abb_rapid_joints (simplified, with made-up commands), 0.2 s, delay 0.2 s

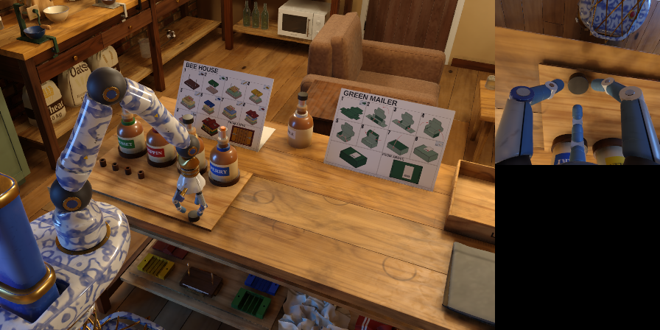R joints 46 20 9 128 -4 32 -102, 357 -215 62, 0 0 -100, 36 93 0, 49, tips 0 -32 146, 28 16 146, -28 16 146. Torso joints 525. Base. Camera -624 -884 1118, 72 34 -60, 43 -90 0
MoveAbsJ [45.5,20.0,9.0,127.6,-4.5,32.1,-102.3], v10, fine, tool0;
g_MoveTo 48.7;
Set_thumb [0.0,-32.2,146.4];
Set_index [28.3,16.2,146.2];
Set_middle [-28.0,16.0,146.5];
Set_torso [524.7];
Set_base [0.0,0.0,0.0];

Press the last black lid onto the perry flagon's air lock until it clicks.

MoveAbsJ [45.1,21.1,8.7,127.9,-5.1,30.4,-101.6], v30, fine, tool0;
g_MoveTo 49.0;
Set_thumb [0.0,-32.3,146.4];
Set_index [28.8,16.6,146.3];
Set_middle [-28.0,16.1,146.4];
Set_base [0.2,0.0,0.0];
